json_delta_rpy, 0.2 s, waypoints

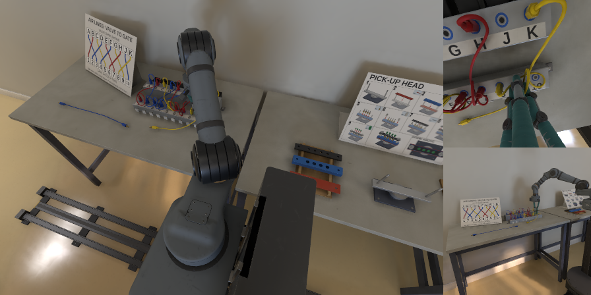R 298 -546 59, 0 1 -100, -87 -50 -1, 12. Base. Camera -39 104 797, 19 -55 -82, -95 -32 0

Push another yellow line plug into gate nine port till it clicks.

{"arm": {"position": {"x": 0.0, "y": 0.0, "z": -7.0}, "rotation": {"roll": 0.5, "pitch": 0.3, "yaw": -0.1}, "grip": 0.00}, "base": {"forward": -0.1, "left": 0.0, "turn_left": 0.0}}
